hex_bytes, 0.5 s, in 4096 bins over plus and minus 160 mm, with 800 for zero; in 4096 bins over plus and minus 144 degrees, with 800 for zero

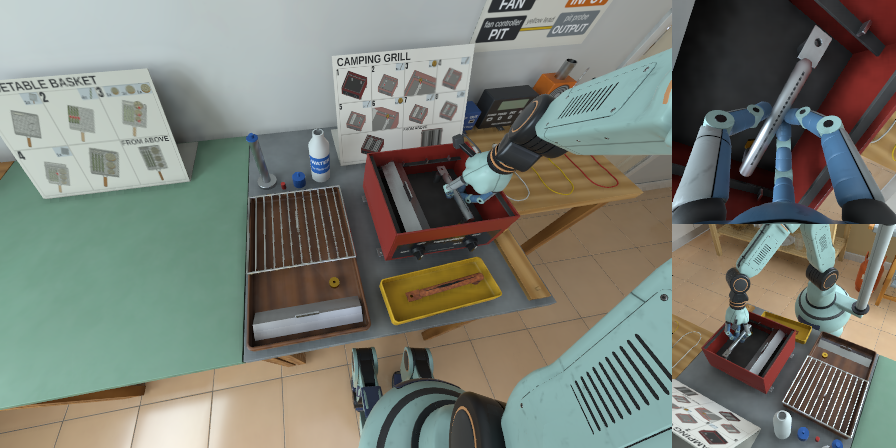R 314 474 398, -4 96 29, 98 -1 18, 12, tips 0 -24 147, 7 5 146, -8 4 146. Base. Head 0 57. Camera 576, 0 84 54, 100 0 0

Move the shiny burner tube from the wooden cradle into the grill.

7DE7FD870800800800FFF800800800800800800800800800800800800800800
